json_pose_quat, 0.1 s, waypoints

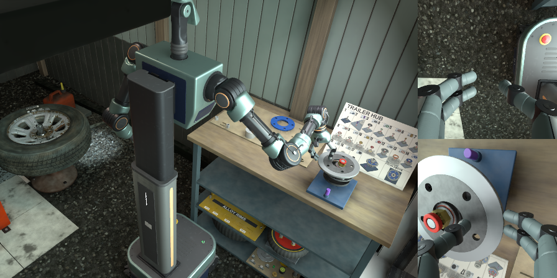R 450 -555 993, 7 -35 -93, -19 92 -36, 43, tips 0 -31 145, 12 29 146, -12 29 147. L 104 331 594, -2 12 -99, -8 -99 -12, 30, tips 0 24 145, 12 -23 147, -12 -23 147. Base. Camera -883 -828 2028, 64 45 -62, 61 -79 6
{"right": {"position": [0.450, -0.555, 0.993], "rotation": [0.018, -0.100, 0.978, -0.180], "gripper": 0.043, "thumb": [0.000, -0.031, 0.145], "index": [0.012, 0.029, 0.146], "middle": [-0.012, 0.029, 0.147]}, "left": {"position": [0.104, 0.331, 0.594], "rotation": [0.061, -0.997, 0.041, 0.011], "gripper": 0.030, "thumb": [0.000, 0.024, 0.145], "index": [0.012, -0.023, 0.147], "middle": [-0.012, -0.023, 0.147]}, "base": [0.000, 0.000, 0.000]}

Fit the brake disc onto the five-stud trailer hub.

{"right": {"position": [0.444, -0.552, 0.991], "rotation": [0.022, -0.130, 0.975, -0.177], "gripper": 0.000, "thumb": [0.000, 0.000, 0.133], "index": [0.012, 0.005, 0.139], "middle": [-0.012, 0.005, 0.139]}, "left": {"position": [0.105, 0.330, 0.594], "rotation": [0.064, -0.997, 0.044, 0.013], "thumb": [0.000, 0.024, 0.146]}}
